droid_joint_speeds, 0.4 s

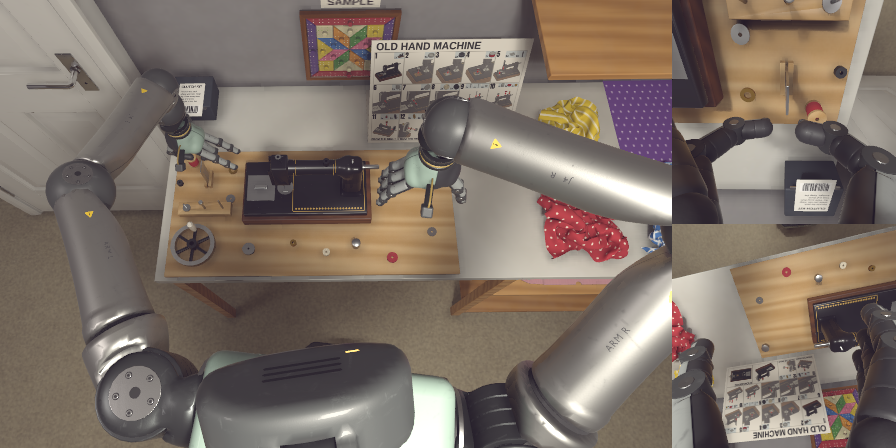R joints 139 26 -119 113 -68 37 82, 469 -125 427, 0 0 -100, 0 100 0, 126, tips 0 -75 145, 23 74 147, 0 74 147, -23 74 147. L joints 89 40 -112 54 -70 12 20, 634 425 141, 0 0 -100, -6 100 0, 18, tips 0 19 129, 23 -102 130, 0 -17 131, -23 -102 129. Torso joints 840. Base. Camera 112 -13 1199, 34 5 -94, 12 -99 -1

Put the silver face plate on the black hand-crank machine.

[0.00, 0.00, 0.00, 0.00, 0.00, 0.00, 0.00, 0.00, 0.000, 0.000, 0.000, 0.000, 0.000, 0.000, 0.000, 0.000, 0.000, 0.000, 0.000, 0.000, -0.10, -0.04, 0.01, -0.11, 0.06, 0.01, 0.05, 0.86, 0.000, 0.000, 0.000, 0.000, 0.000, 0.000, 0.000, 0.000, 0.000, 0.000, 0.000, 0.000, 0.000, 0.000, 0.000, 0.000]
